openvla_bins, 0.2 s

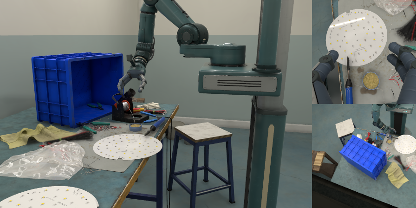R -102 -56 1143, -23 81 -54, -92 -1 39, 71, tips 0 -45 123, 10 41 123, -10 41 123. Camera 397, 0 -97 -24

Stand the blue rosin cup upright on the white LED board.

133 146 141 147 148 132 152 128 129 128 128 128 128 128 128 128
